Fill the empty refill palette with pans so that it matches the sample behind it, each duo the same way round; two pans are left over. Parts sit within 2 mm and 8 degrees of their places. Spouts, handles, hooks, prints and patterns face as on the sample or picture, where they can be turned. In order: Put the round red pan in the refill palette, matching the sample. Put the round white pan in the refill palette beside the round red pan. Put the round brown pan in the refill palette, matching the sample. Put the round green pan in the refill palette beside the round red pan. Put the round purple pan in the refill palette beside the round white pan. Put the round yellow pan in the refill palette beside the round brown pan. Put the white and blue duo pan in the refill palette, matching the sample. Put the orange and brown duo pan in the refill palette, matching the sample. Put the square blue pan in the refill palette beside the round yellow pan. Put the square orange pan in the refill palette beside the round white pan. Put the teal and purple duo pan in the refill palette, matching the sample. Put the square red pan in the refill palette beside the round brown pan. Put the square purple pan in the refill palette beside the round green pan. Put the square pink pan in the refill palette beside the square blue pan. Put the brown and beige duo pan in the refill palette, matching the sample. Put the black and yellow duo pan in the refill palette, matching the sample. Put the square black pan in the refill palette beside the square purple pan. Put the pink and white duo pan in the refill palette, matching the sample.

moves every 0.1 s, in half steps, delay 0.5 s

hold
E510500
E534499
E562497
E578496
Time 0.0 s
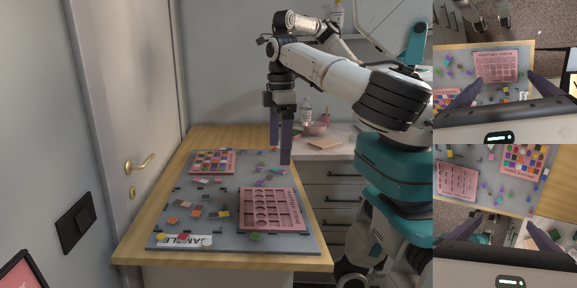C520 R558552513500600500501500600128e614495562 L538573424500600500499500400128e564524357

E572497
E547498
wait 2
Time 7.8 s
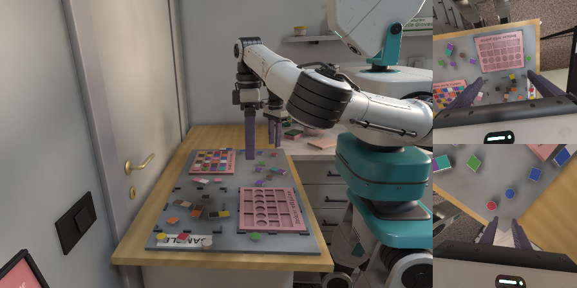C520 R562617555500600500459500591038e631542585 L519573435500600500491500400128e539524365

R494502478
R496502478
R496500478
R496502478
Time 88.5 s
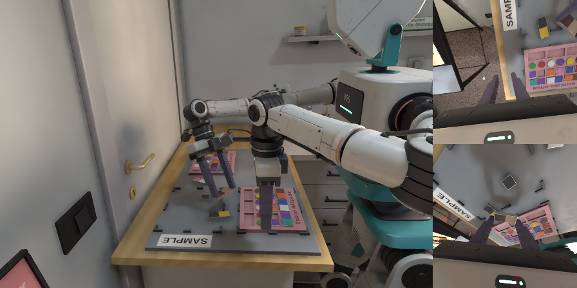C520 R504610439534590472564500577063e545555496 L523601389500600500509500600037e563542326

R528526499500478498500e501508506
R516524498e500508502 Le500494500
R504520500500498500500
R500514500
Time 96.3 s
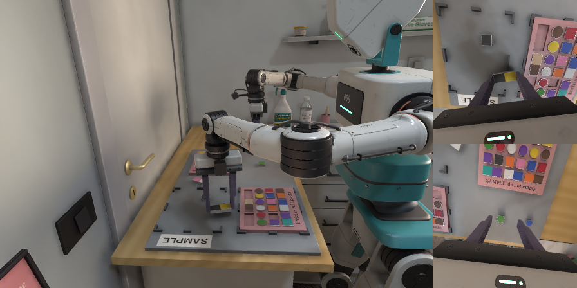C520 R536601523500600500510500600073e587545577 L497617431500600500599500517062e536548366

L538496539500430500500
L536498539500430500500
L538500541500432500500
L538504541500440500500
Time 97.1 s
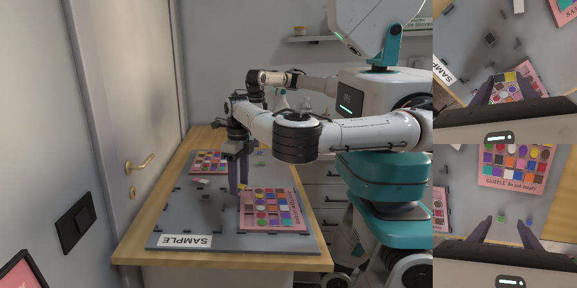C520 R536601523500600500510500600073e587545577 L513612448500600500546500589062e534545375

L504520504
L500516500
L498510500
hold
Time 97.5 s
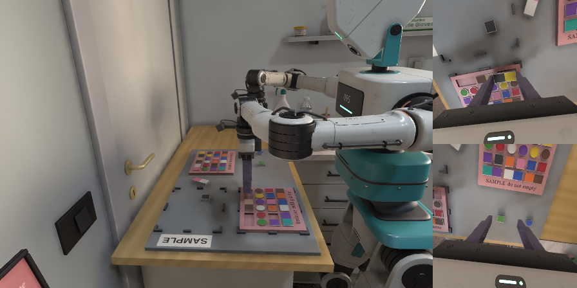C520 R536601523500600500510500600073e587545577 L520615455500600500513500599062e533545380

L500500500
hold
L500500500500498500500
hold
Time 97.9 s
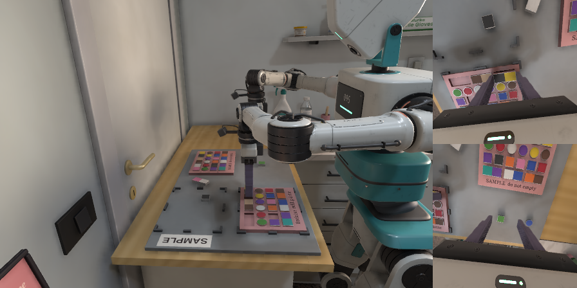C520 R536601523500600500510500600073e587545577 L521619456500600500511500599062e533548382

hold
L500502500
L500504498500498500500
L500508498
L500508500
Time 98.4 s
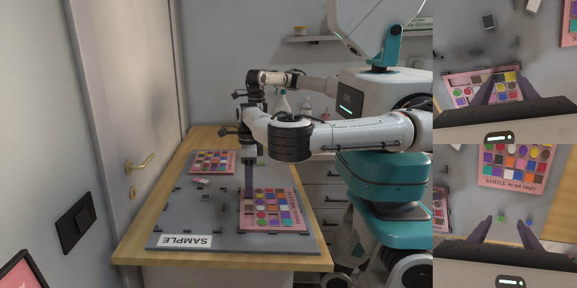C520 R536601523500600500510500600073e587546577 L521619456500600500510500600062e533548382

L500506500
L500504500
hold
hold
L500502500500500500510
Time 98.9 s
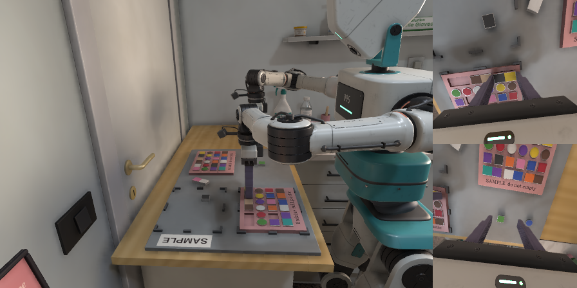C520 R536601523500600500510500600073e587546577 L521620456500600500509500600062e533548382

hold
hold
hold
hold
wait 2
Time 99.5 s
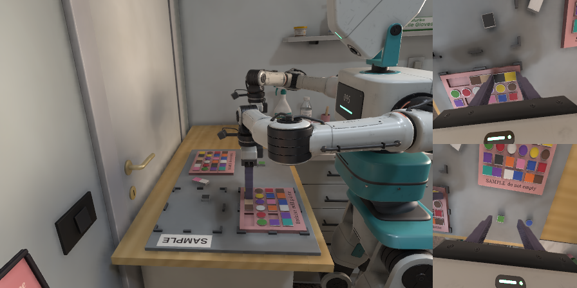C520 R536601523500600500510500600073e587545577 L520621456500600500509500600062e533548382

hold
L496488498
L490474499
L468464499
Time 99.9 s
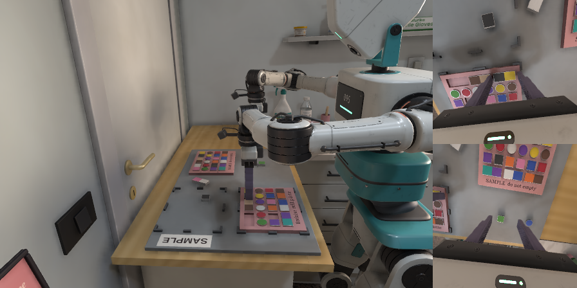C520 R536601523500600500510500600073e587546577 L521621456500600500509500600072e533548382

L446464499500498500465
L432474501
L426484501500498500500
L426490499
L426494499500498502500
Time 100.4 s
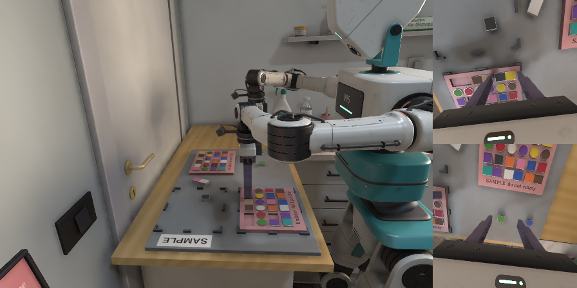C520 R536601523500600500510500600073e587546577 L519617456500600500509500600072e533547382

L424500499500496502500
L428504499
L441512498500498502500
L460518500
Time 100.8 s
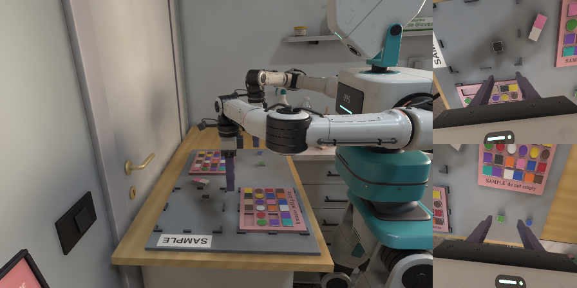C520 R536601523500600500510500600073e587545577 L501612456501600500507500600041e533544388

L480522500
L494520501
L498514500
L500508500
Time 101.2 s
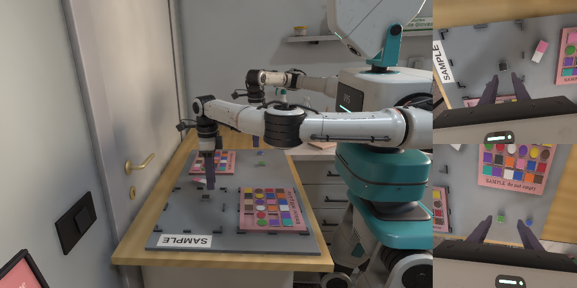C520 R536601523500600500510500600073e587545577 L488612455501600500505500600037e533545395

L500504500
hold
hold
hold
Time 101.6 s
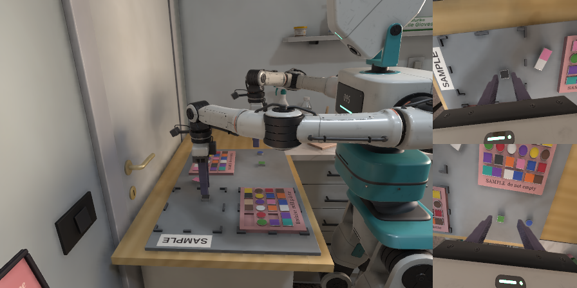C520 R536601523500600500510500600073e587545577 L484617455501600500505500600037e534547399

L502510500
L502520498
L500524498500498500500
L500522498
L500516500
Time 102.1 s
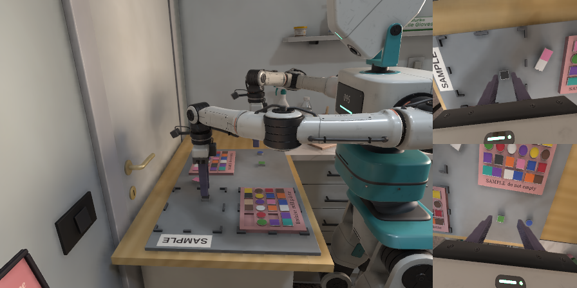C520 R536601523500600500510500600073e587546577 L484617455500600500505500600037e533548399

L500508500
hold
hold
L500500500
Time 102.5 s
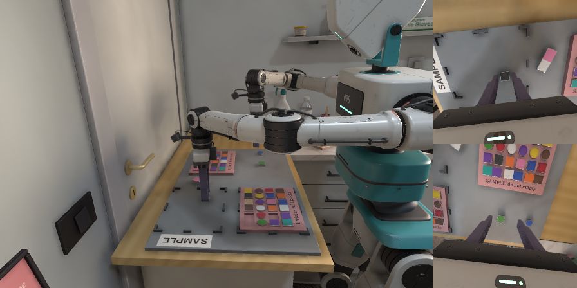C520 R536601523500600500510500600073e587546577 L484622455500600500504500600037e533550399

hold
L500500500500500500485
hold
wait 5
L500500500500500500495
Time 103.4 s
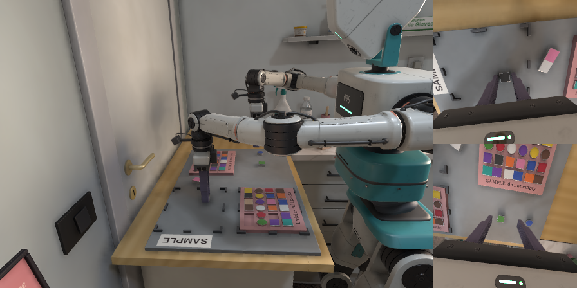C520 R536601523500600500510500600073e587546577 L484623455500600500504500600037e534550399

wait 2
R489506493500506500500 L502486500
R476512484500512500500 L506470495
R459512474500514500500 L523460484
R442510461500516500465 L544458474502502500500
R427510453500516500500 L561464462
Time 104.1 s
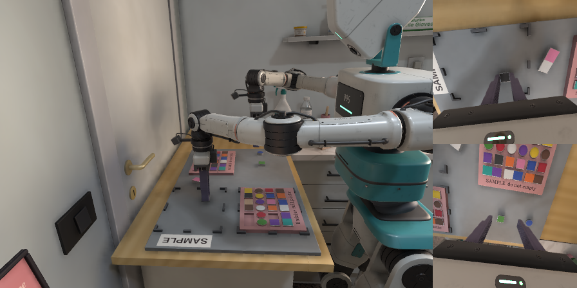C520 R536601523500600500510500600073e587546577 L484623455500600500504500600027e534550399

R419512448500514500500 L572474455500502498500
R416512446500514502500 L578484452
R414510444500516502500 L580488450500502498500
R414508444500516502500e439488428 L582492450500504498500
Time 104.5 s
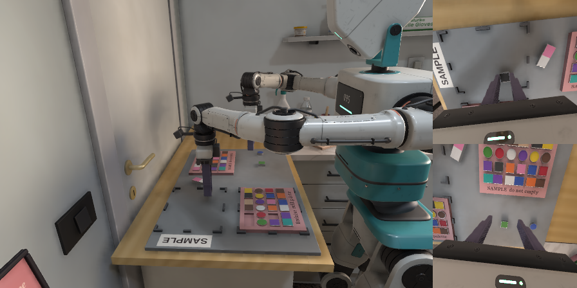C520 R527604518500600500520500598073e578546572 L489615452499600500505500600027e533546390

R414510444500514502500e444488423 L582498450
R414512446500514504500e447498415 L580502450498502496500
R416514446500516504500e455504408 L580506450
R421514449500516502500e463502405 L578510452500502498500
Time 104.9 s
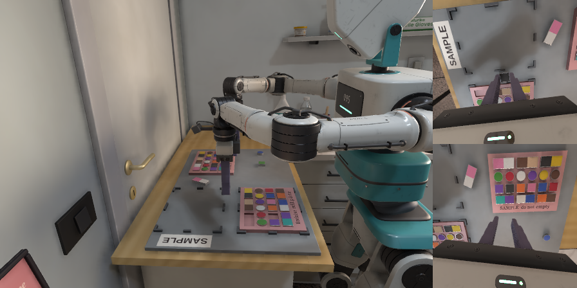C520 R511606507501600500530500595038e566547561 L503611443499600501506499600027e534544376

R429516455500514502500e469500405 L570516457500502498500
R447522467500514504500 L551524469
R466526481500514504500 L530528483500502498500
R483524494 L513526493
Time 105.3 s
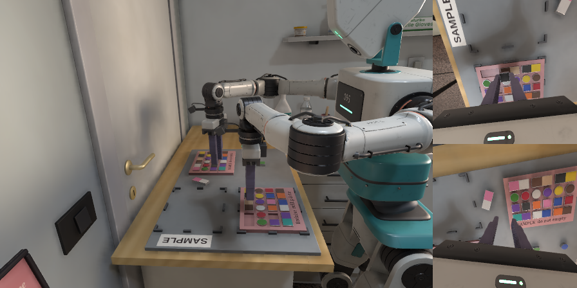C520 R492609495501600500541499591038e553546543 L521610432499600500508500600027e538543360

R494520499 L504522498
R498514500 L500516500
R500510502 L498508502
R500504500498502500500
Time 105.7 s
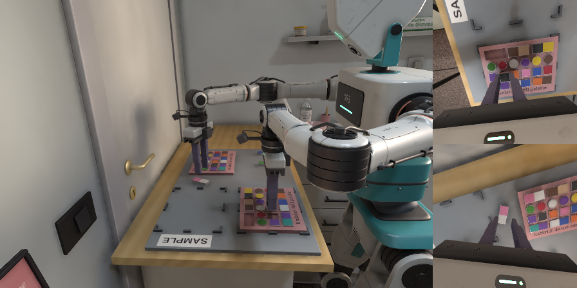C520 R479613486501600500551499586038e546547522 L534614424500600501509499600027e543545349

L500502500
R500498500500500500500
R500500500
R500502500
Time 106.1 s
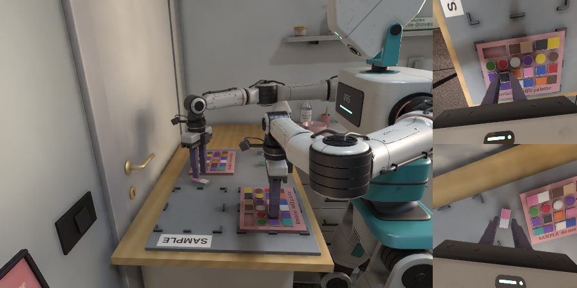C520 R478617486500600501553500585038e545549519 L535619423500600501510499600027e543548348

R500510500 L500502500
R500518498 L500506498
R500522498 L500508498
R500522500 L500508500
R500516502 L500506500
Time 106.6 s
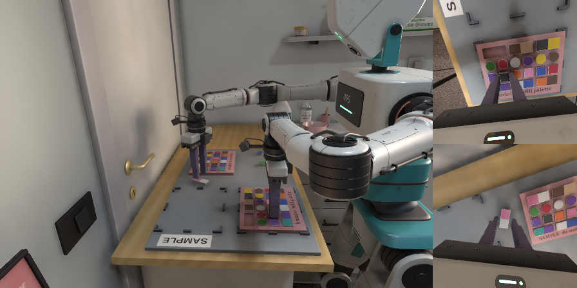C520 R478617486500600500553500585038e545550520 L535619423500600501510499600027e543548348

R500508500 L500506500
R500504500
hold
L500504500500500500500
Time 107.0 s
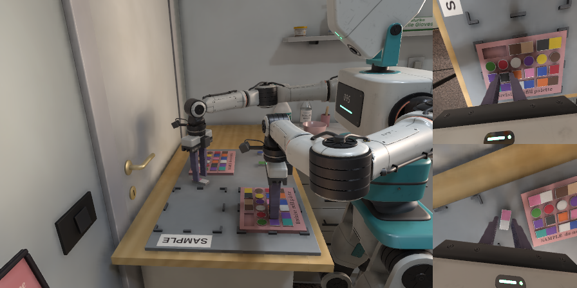C520 R478621485500600500553500585038e545551519 L535620423500600501510499600027e543548348

hold
L500500500
hold
hold
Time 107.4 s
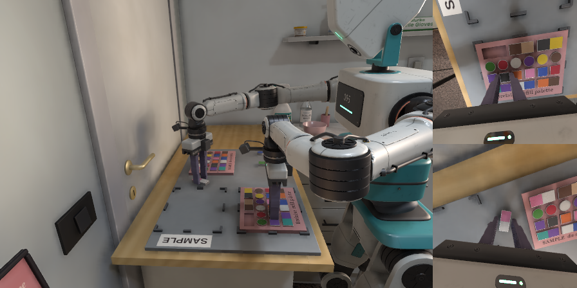C520 R478623485500600500553500585038e545552519 L535621423500600500510500600027e543549348

hold
R500500500500500500485 L500500500500500500510
hold
hold
hold
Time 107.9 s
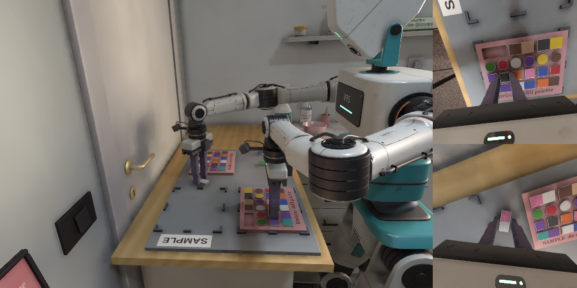C520 R478623485500600500553500585038e545553519 L535621423500600500510500600027e543549348

hold
hold
R500486498 L500488500
R503470494500498500500 L500474496
R516460474500490500500 L499462486
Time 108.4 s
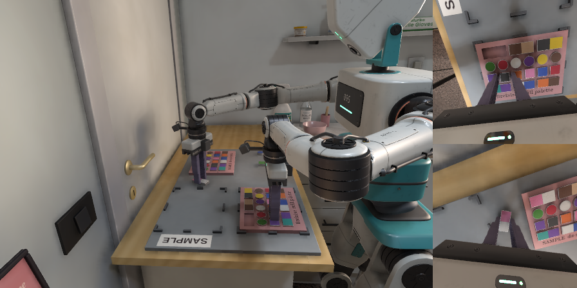C520 R478623486500600500553500585027e545553519 L535621423500600500510500600037e543549348

R528460455500480500500 L499456474
R536466440500464500500 L498460462
R542474432500450498500 L496468456
R543484427500438498500 L495476450
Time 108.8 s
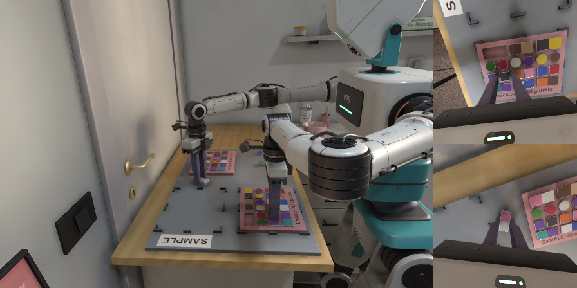C520 R478621485500600500553500585027e545552519 L535619423500600500510500600037e543548348

R543488427500428500500e496490480 L495482448
R543492427500424500500e498490476 L495484446
R543494427500424498500e497494468 L497486446
R543496427500424498500 L495488444
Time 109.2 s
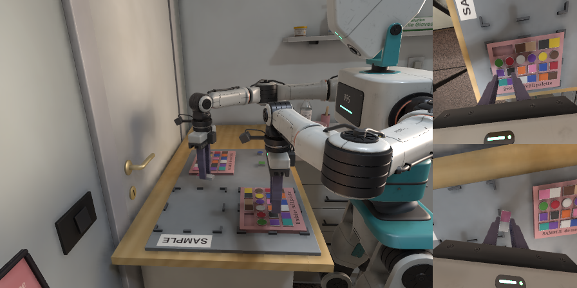C520 R485613475500600500534500594027e545549520 L535610417500600501510499600037e547544343

R543498427500424500500 L495490444
R545498427500424500500 L495492444
R543500427500424500500 L497492444
R543504427500424500500 L497494444
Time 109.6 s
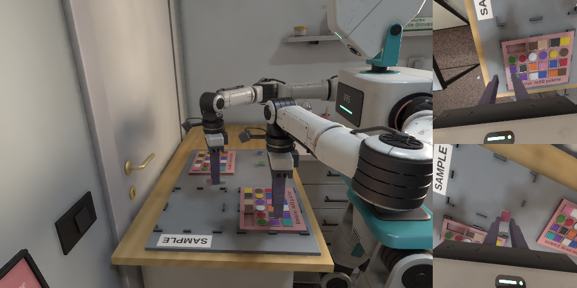C520 R494611458500600500480500598027e545547515 L533606405500600501510499600037e554543334

R543506427498426498500e504498453 L495494444
R543510427498436498500 L495494444
R540514432500448500500 L495496444
R529524451500464502500 L495498444
